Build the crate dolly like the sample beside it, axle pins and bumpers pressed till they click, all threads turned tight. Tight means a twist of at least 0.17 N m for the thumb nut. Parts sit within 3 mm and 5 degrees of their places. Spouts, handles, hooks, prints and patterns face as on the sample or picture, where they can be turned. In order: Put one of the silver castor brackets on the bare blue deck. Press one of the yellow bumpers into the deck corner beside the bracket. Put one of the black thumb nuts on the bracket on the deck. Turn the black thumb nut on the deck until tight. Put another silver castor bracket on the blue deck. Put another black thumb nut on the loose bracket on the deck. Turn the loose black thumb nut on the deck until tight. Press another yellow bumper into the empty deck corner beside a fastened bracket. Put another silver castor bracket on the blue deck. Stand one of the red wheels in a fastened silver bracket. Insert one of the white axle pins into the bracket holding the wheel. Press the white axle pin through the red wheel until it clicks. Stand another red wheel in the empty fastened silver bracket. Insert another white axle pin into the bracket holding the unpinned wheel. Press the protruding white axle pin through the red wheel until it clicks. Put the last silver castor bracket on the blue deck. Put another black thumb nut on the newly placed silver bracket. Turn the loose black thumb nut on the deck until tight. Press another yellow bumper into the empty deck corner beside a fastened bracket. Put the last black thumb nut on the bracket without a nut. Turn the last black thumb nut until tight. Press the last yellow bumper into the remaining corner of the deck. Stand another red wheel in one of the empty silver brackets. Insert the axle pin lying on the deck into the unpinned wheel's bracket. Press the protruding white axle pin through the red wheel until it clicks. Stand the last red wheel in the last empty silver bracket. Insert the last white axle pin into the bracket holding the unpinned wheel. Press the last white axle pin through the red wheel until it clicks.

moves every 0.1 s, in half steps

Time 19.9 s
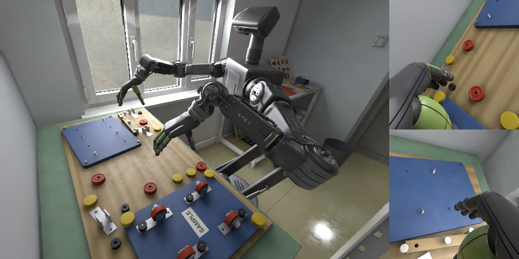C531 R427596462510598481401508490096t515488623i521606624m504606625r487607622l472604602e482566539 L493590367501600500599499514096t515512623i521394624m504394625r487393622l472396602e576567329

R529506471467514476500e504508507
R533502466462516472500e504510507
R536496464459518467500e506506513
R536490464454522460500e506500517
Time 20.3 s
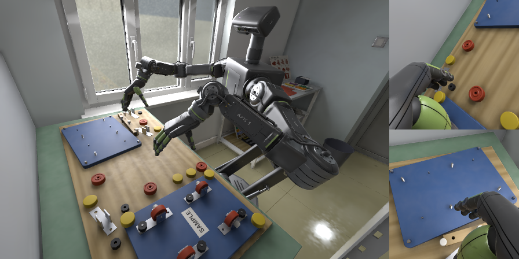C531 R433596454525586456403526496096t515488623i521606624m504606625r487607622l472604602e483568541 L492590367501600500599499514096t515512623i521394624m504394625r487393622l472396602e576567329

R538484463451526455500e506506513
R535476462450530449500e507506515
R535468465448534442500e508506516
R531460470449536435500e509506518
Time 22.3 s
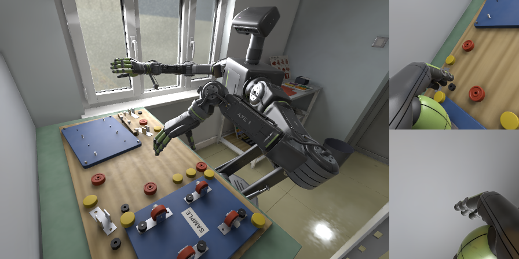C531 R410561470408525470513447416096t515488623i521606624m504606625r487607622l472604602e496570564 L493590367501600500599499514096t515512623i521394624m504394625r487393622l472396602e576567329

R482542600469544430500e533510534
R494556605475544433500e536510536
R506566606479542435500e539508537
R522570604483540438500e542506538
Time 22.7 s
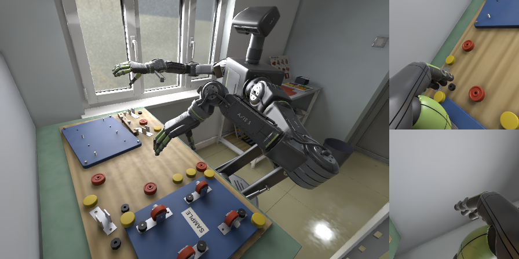C531 R410575494425565490458440432096t515488623i521606624m504606625r487607622l472604602e504572571 L493590367501600500599499514096t515512623i521394624m504394625r487393622l472396602e576567329

R536574597486536438500e541500536
R548572590488534442500e543498535
R556566580491530447500e539498530
R561558568493526450500e533494524
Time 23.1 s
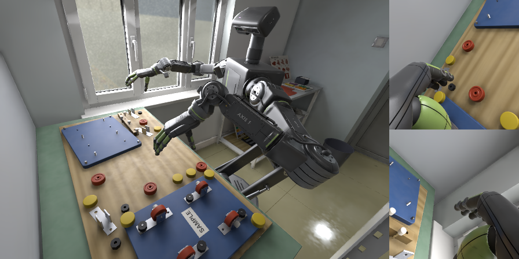C531 R422592513457590498422461451096t515488623i521606624m504606625r487607622l472604602e513572579 L493590367501600500599499514096t515512623i521394624m504394625r487393622l472396602e576567329

R562548558495522454500e532496522
R562538551497520457500e528494518
R558532542499516463500e524492516
R551524534500512469500e520490514
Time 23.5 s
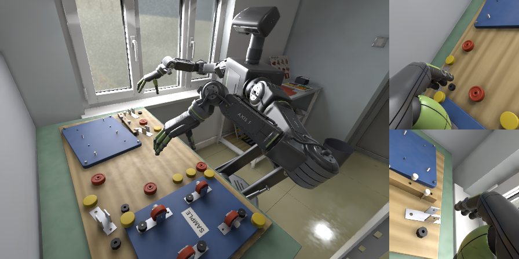C531 R435601523485599499408486464096t515488623i521606624m504606625r487607622l472604602e519570583 L493590367501600500599499514096t515512623i521394624m504394625r487393622l472396602e576567329

R544518527500510474500e515494509
R539512521499508479500e514496508
R528508516501506486500
R517504508501502490500
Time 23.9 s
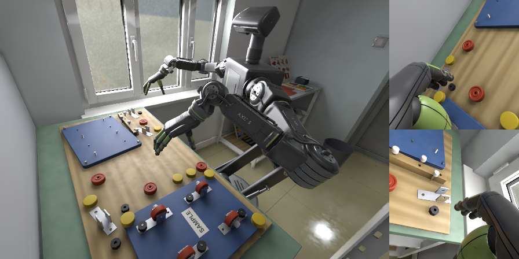C531 R443604527499600500405499469096t515488623i521606624m504606625r487607622l472604602e523569585 L493590367501600500599499514096t515512623i521394624m504394625r487393622l472396602e576567329

R508500502
hold
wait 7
Lr500503501
Li501500500m501500500r500525500l501510505
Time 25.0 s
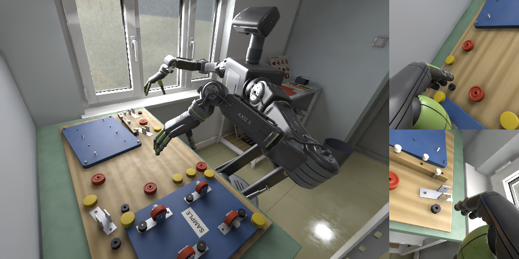C531 R444604528500600500405500468096t515488623i521606624m504606625r487607622l472604602e523569586 L493590367501600500599499514096t515512623i521394624m504394625r487396622l472396602e576567329

Li502500500m502500500r501555484l504540505
Li502500500r502558458l507562483
Lr502537448l506551456
Lr501512463l503523457
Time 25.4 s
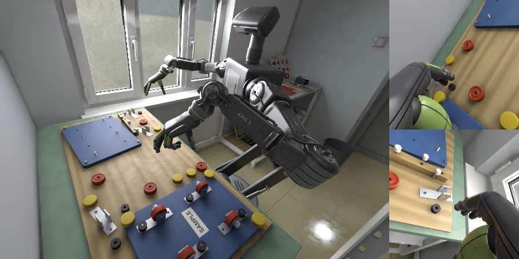C531 R444604528500600500405500468096t515488623i521606624m504606625r487607622l472604602e523569586 L493590367501600500599499514096t515512623i523394624m506394625r489460575l479462575e576567329

Lr501501484l500502475
Ll500499494
R501496502 L501500497t500494501i500509501m500507500l500499496
R501486502500502500500 L497504483500498500500t500488501i500515501m500512500
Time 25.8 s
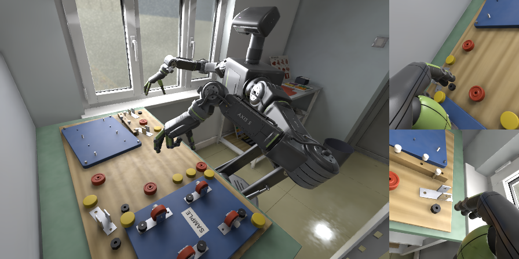C531 R444604528500600500405500469096t515488623i521606624m504606625r487607622l472604602e523569586 L493590367501600500599499514094t515509624i523401625m506398625r490460567l478461561e576567329

R500478500 L493508469500496500500t500486501i501514500m500512500
R502474499 L488514453500496500500t500487500i501511500m500512500
R502474499 L483520438500494500500t500487500i500512500m500512500
R502474499 L479526424500492500500t500487500i500513500m500512500
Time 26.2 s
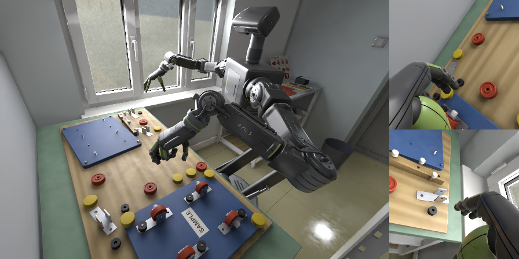C531 R444598528500600500405500469096t515488623i521606624m504606625r487607622l472604602e522568585 L489594355501600501598499518060t515491624i524418625m506414625r490460567l478461560e578572330

R500478500 L478528415498490501500t500489500i500505500m500512500
R500486500 L478530410498490501500t500497500i500504500m501505500
L476530411498490501500t500497500m501505500
L475528410498490501500m500502500r500500499
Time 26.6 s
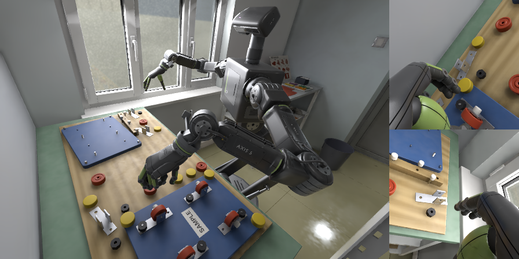C531 R444596528500600500405500469096t515488623i521606624m504606625r487607622l472604602e521568585 L484601336501600500597499526046t515484624i524424625m507423625r490460566l478461560e579576331

L476528411498490501500t501485498i499507499m500508498r500500497l501500498
L476530411498490501500t500494499i500504499m500503499r500500499l501500500
L476530411498490501500t500502500i500499500m500499500r500500501
L476528411499490503500l500500501
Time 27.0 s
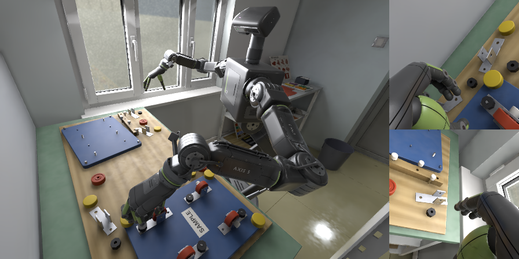C531 R444596527500600500405500469096t515488623i521606624m504606625r487607622l472604602e521568585 L479608316501600500595499533038t515479624i523426625m506426625r490460566l479461559e576577331

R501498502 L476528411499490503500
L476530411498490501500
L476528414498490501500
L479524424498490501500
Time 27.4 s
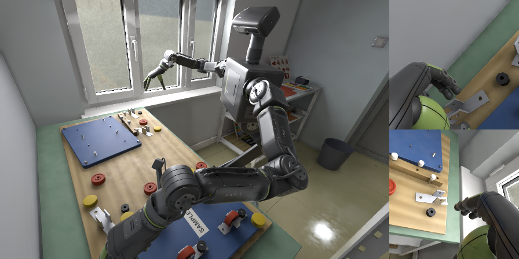C531 R444596528500600500405500469096t515488623i521606624m504606625r487607622l472604602e521568585 L473615297500600500592500539042t515482624i523425625m506425625r490460566l479461560e566580333

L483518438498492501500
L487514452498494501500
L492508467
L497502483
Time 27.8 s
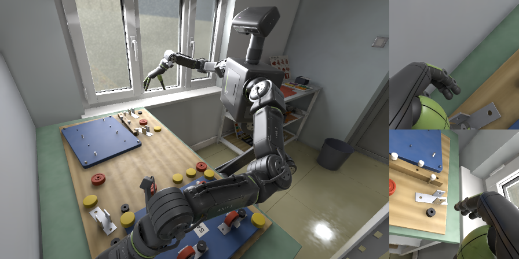C531 R444596528500600500405500469096t515488623i521606624m504606625r487607622l472604602e521568585 L471619287500600500590500543042t515482624i523425625m506425625r490460566l479461560e557582334

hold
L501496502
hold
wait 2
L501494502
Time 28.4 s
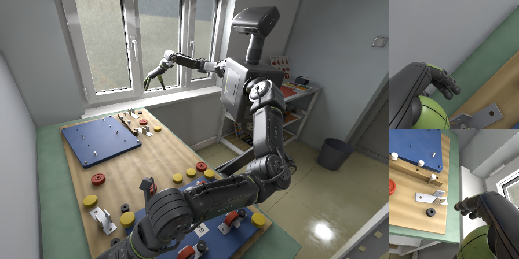C531 R444596528500600500405500469096t515488623i521606624m504606625r487607622l472604602e521568585 L471619287500600500590500543042t515482624i523425625m506425625r490460566l479461560e557582334

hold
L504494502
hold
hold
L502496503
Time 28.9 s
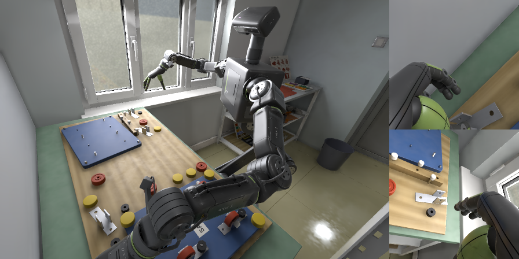C531 R444596528500600500405500469096t515488623i521606624m504606625r487607622l472604602e521568585 L471618287500600500590500543042t515482624i523425625m506425625r490460566l479461560e557581334

L509490515500504500500
L519484528500508500500
L533478543500514500500
L543472556500520500500
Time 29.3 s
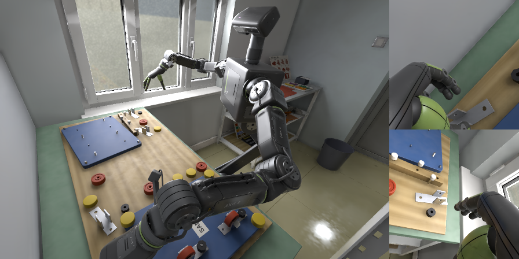C531 R444596527500600500405500469096t515488623i521606624m504606625r487607622l472604602e521567585 L475616293500600500593500537042t515482624i523425625m506425625r490460566l479461560e564580333

L551466572500524500500e574484490
L556460583502528499500e568500500
L559458588502530499500e561512507
L562460589502530499500e553526514
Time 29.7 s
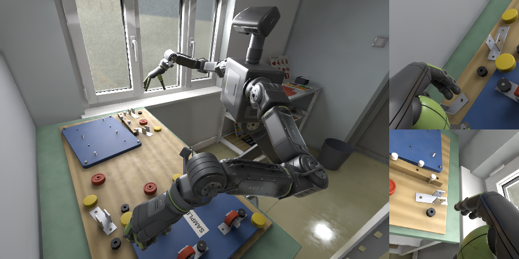C531 R444596528500600500405500469096t515488623i521606624m504606625r487607622l472604602e521567585 L486608309500600499598500518042t515482624i523425625m506425625r490460566l479461560e580580332

L562462586502530499500
L562462582502528499500
L555464574501526497500
L547470565501522497500
